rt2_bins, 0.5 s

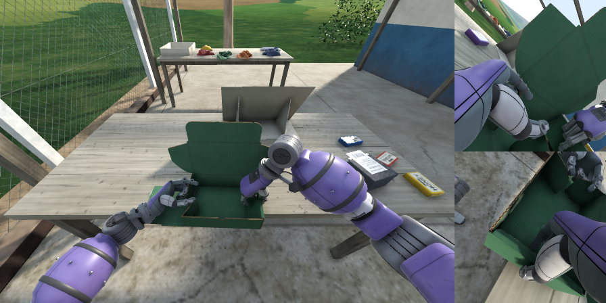R 434 -102 824, 0 -30 -95, 0 95 -30, 14, tips 15 33 125, 15 80 126, 6 44 74, -10 40 66. L 452 113 849, 1 -100 -3, -99 0 -11, 26, tips 23 -20 124, 17 -79 126, 6 -44 73, -10 -41 65. Base. Head 0 43. Camera 177 0 1291, 73 0 -68, 0 -100 0

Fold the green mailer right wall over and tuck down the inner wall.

0 129 125 128 128 128 128 255 133 160 109 133 94 115 128 129 125 128 128 126 128 128 128 128 128 128 166 128 128 128 128 128 128 128 128 128 128 128 128 128 128 128 128 128
